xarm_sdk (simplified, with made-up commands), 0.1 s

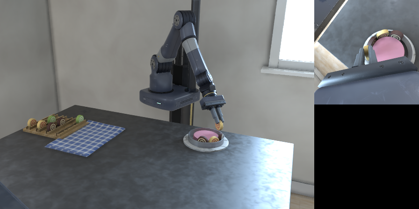R 279 557 842, 30 63 -72, 90 -43 0, 14. Base. Camera 1459 1218 1376, -71 -63 -33, -67 74 1
arm.set_servo_cartesian([278.7, 556.9, 841.6, -179.9, -44.3, 64.4])
arm.set_gripper_position(109)
base.move(0.0, 0.0, 0.0)

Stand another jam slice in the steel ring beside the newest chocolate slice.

arm.set_servo_cartesian([279.5, 558.8, 821.2, -180.0, -43.1, 63.9])
arm.set_gripper_position(106)
